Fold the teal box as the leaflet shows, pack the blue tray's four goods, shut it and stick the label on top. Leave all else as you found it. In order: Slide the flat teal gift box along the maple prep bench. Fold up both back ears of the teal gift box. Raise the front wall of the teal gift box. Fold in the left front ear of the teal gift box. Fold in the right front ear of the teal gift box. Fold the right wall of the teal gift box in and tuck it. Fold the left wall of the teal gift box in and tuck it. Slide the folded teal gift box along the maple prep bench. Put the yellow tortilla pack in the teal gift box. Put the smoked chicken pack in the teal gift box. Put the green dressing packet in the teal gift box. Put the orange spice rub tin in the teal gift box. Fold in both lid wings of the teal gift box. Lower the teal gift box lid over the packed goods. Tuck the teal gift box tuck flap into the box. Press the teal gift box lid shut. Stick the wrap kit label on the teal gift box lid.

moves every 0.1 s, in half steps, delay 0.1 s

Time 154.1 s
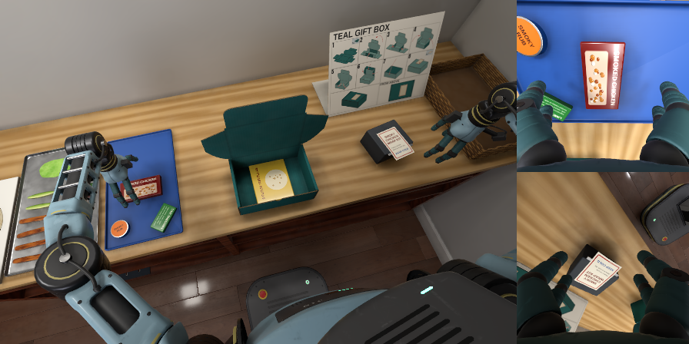C565 R630662351487599506454499411090t518447631i519552631m481553631r481447631e650614272 L389682330500600500476500597112t519578624i519422624m481422624r481578624e414613259

L500508498r500487507
L500514498t500487506i500511506m500512506r500488506
L500520498t500489502i500512503m500511503r500489503
L502524496t500493501i500511502m500510502
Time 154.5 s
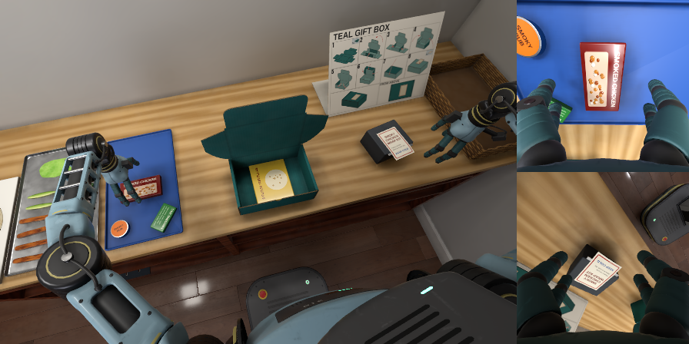C565 R630662351487599506454499411090t518447631i519552631m481553631r481447631e650614272 L389684330500600500476500597112t519564631i519434630m481434630r481565631e414614259

L502526496t500495500i500507501m500507501r500494501
L500528496t500495500i500506500m500506500r500495500
L500530498i500505500m500505500r500495500
L500528498
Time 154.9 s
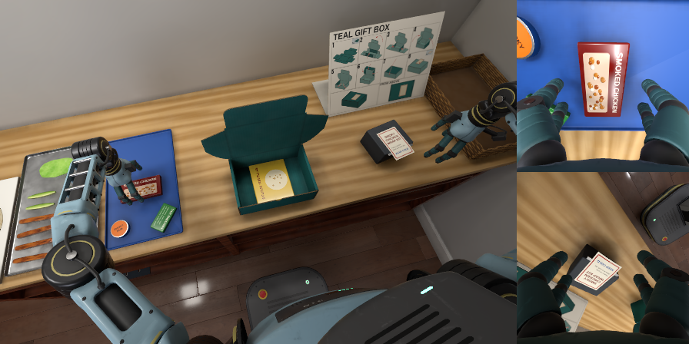C565 R630662351487599506454499411090t518447631i519552631m481553631r481447631e650614272 L389689330500600500476500597097t519556631i519443631m481443631r481558631e415616260

L500526498t500497501i500504501m500504501r500496501
L500524496t500493501i500510502m500510502r500490502
L500520496t500500499i500500499m500500499r500499500
L500520496t500502499i500498499m500498499
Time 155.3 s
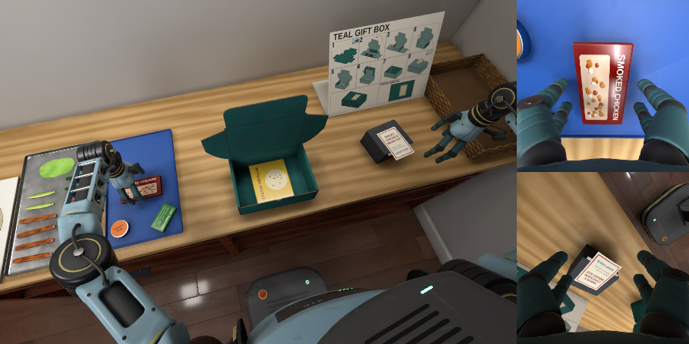C565 R630662351487599506454499411090t518447631i519552631m481553631r481447631e650614272 L389694330500600500476500597087t519552631i519449632m481449632r481552632e415618261

L500516498
L500516498
L502514498
L502514498
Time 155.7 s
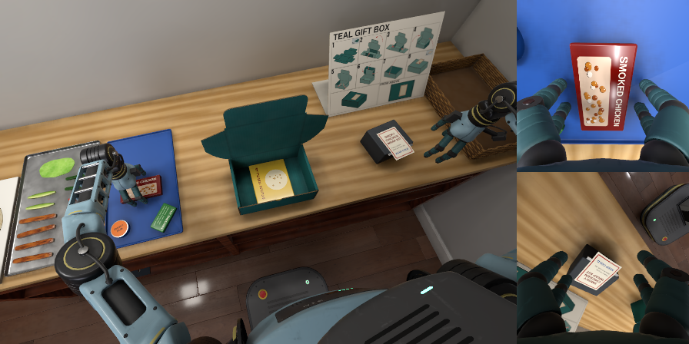C565 R630662351487599506454499411090t518447631i519552631m481553631r481447631e650614272 L389696330500600500476500597094t519555631i519445631m481445631r481554631e416620261

L500512498
L500508496
L500504496
hold
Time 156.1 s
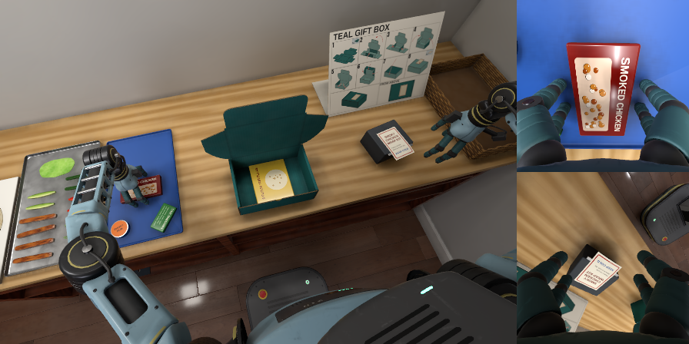C565 R630662351487599506454499411090t518447631i519552631m481553631r481447631e650614272 L389698330500600500476500597094t519555631i519445631m481445631r481555631e416621262

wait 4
L502498498
hold
hold
hold
Lt500493500i500506500m500506500r500495499
Lt500487500i500513500m500512500r500489499
